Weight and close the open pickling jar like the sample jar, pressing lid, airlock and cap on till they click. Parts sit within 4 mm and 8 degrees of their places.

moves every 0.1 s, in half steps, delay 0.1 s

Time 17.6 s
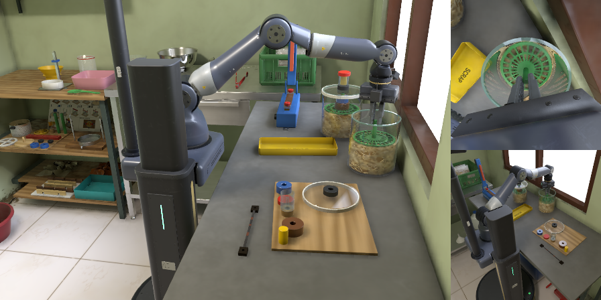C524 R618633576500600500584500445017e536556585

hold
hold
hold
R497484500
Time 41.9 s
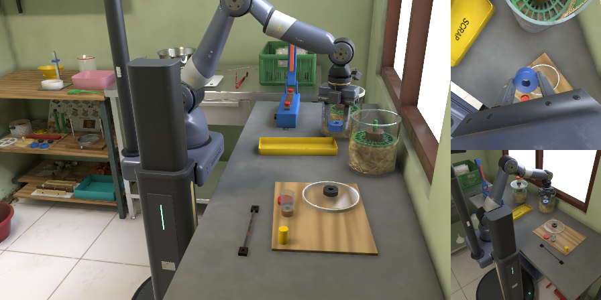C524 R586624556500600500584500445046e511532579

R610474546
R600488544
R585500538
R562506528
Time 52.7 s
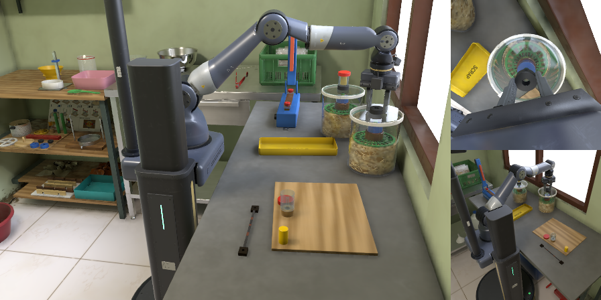C524 R618622575502600503584500445040e534553585

R500502503498500501500
R498502501494500502500
R497502500494500502500
R497500500
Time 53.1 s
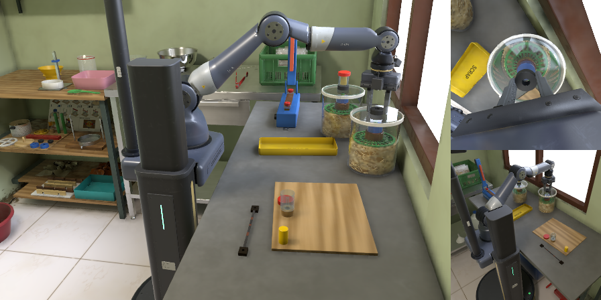C524 R618623575501600500584500445040e534554585

R497500500498500501500
hold
hold
R498504501
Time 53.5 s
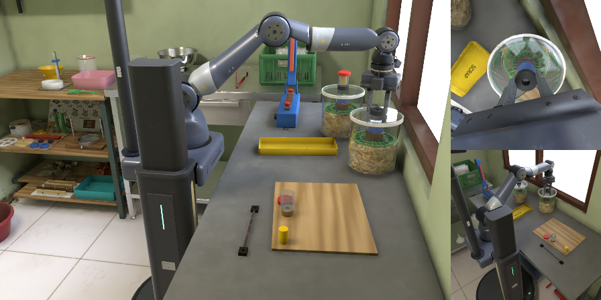C524 R618623575500600500584500445040e535554586

R498510501
R497516502
R497518500
R497526500
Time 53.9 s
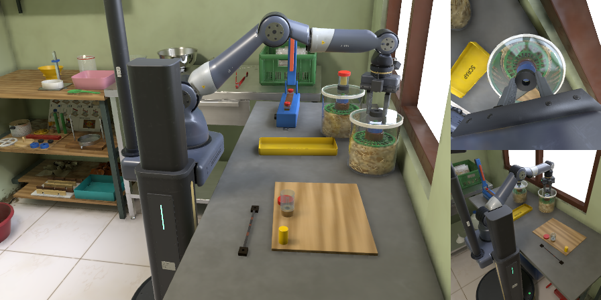C524 R618625575501600501584500445040e535554585

R497532500
R497534500
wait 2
R498520501
R498510501
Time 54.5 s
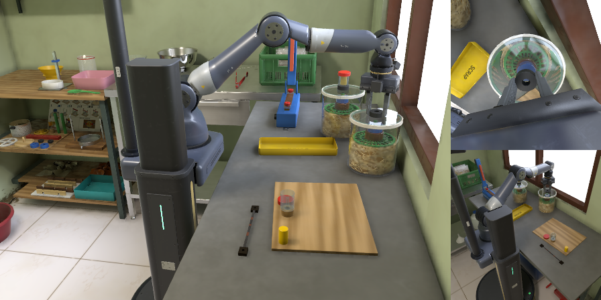C524 R618625575501600500584499445040e535554585

R497502500
R497496500
hold
R498494501
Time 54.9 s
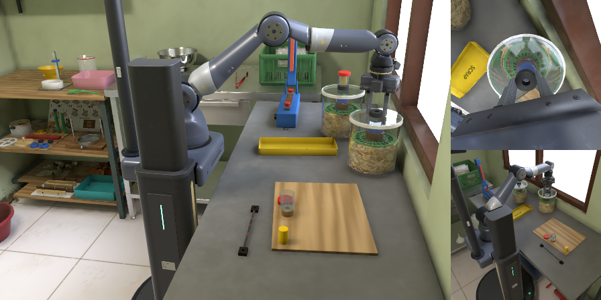C524 R618625575501600500584500445040e534554585

hold
hold
R498498501500500500500
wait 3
R498498501500500500518
hold
hold
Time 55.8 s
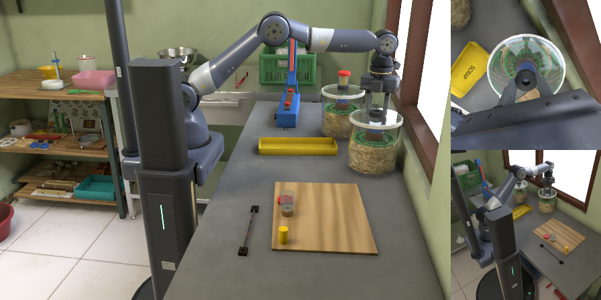C524 R618625576501600500584500445049e535554586

hold
R497492500
R496470498
R488454491498500501506
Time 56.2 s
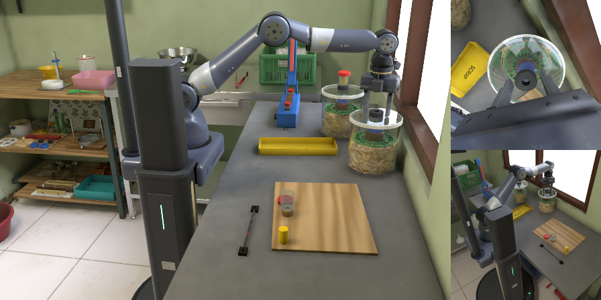C524 R618625576501600500584500445058e535554586

R469454476
R447466458
R425484437
R412500426
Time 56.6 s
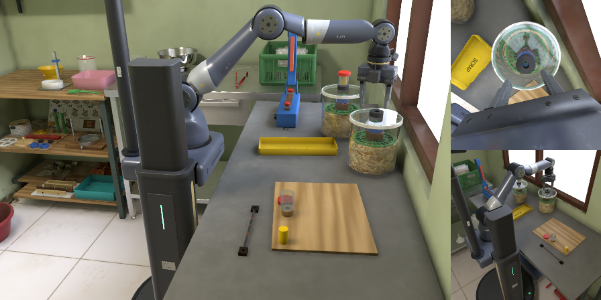C524 R610616568500600500584500445064e525543582

R406510421
R408518422
R410524423500500500500
R411528425
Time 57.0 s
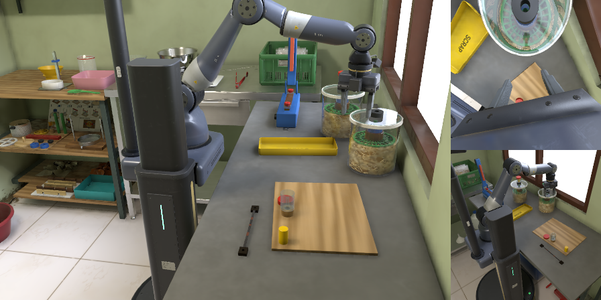C524 R590619551500600500584500446064e512533576

R411530425
R411534425
R411536425
R412538426
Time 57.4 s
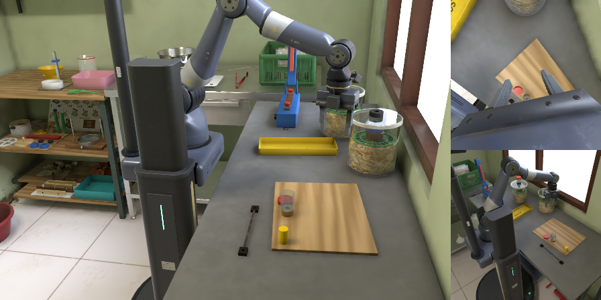C524 R570626534500600500584500446064e503529569

R415540427
R415542427
R416544428
R420546433
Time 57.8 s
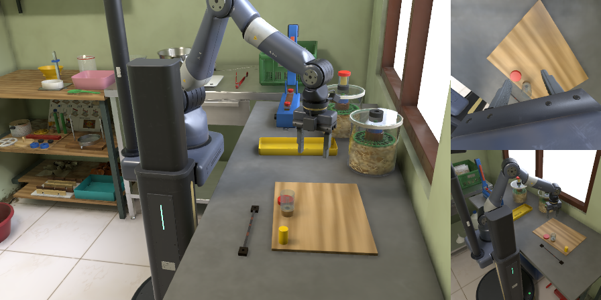C524 R554634519500600500584500446064e498529564

R432544442
R446540453
R464530470500502500500
R478520484
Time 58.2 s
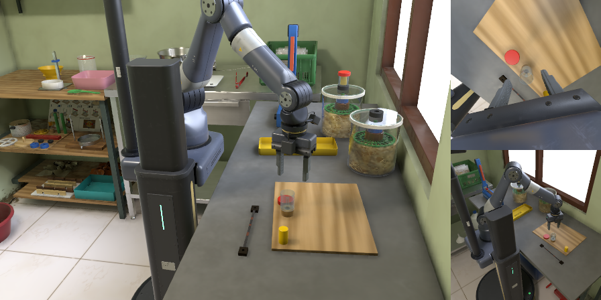C524 R538645505500600500584500446064e495532554

hold
hold
R501498502
hold
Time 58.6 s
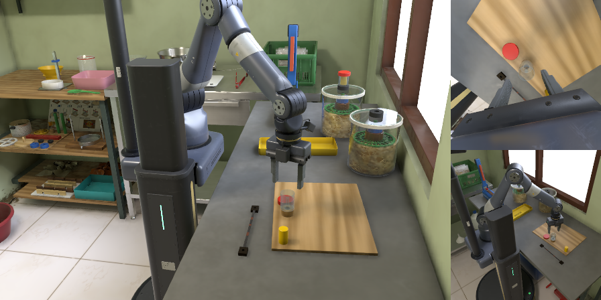C524 R536647504500600500584500445064e495532553

hold
hold
R501498504
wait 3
R501518502500500500489
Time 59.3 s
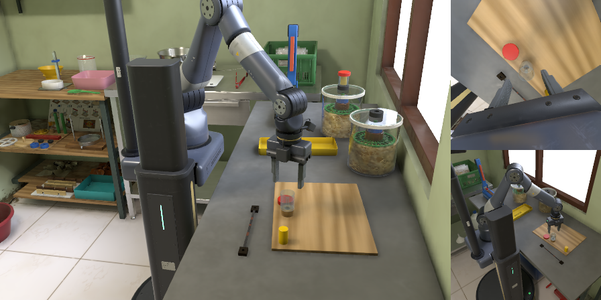C524 R536647504500600500584500445064e495532553

R501536502
R498546501
R498546501
R498538501
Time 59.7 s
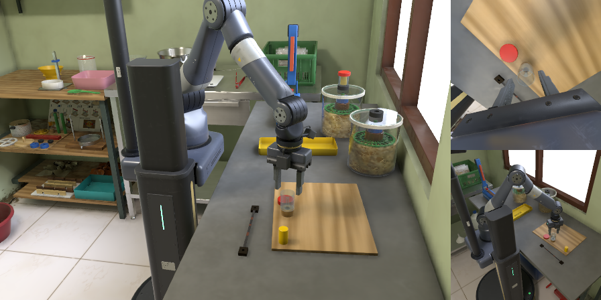C524 R536654504500600500584500445053e497535550

R500526503499500498475
hold
hold
R500496500
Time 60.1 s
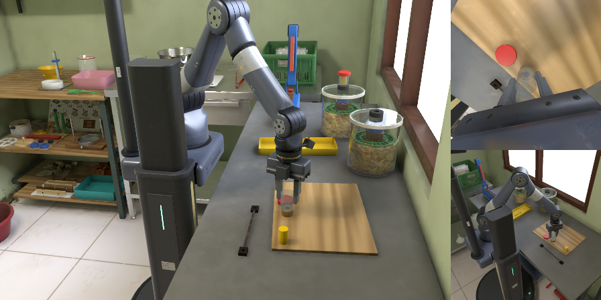C524 R536660504501600500584500445039e499538547

hold
hold
R500498503
R500494503
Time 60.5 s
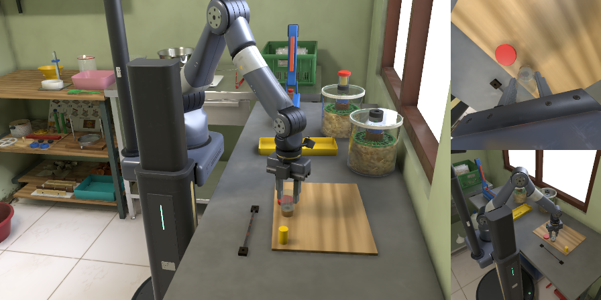C524 R536659504501600500584500445039e499538548

R500478503
R501456504
R514436515
R529424528
